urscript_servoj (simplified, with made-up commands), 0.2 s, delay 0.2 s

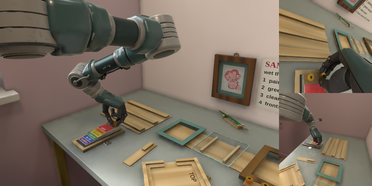R joints 75 56 -105 106 -127 97 -31, 456 -314 54, 1 1 -100, -1 -100 -1, 10, tips 15 34 124, 24 58 125, 6 60 125, -10 42 60, -22 40 54. Torso joints 743. Base. Camera -308 -279 449, 92 -17 -35, -19 -98 -4
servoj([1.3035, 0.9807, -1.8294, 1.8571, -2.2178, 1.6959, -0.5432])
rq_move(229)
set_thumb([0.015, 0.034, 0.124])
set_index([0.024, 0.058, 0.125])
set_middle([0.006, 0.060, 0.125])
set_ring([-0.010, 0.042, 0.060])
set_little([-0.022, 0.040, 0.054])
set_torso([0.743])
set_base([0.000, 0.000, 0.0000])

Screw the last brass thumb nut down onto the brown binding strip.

servoj([1.2295, 0.8690, -1.6432, 1.5043, -1.7635, 1.8625, 0.0115])
rq_move(255)
set_thumb([0.016, 0.039, 0.123])
set_index([0.024, 0.057, 0.125])
set_middle([0.006, 0.056, 0.124])
set_ring([-0.010, 0.042, 0.059])
set_little([-0.021, 0.040, 0.054])
set_base([0.000, 0.000, 0.0001])
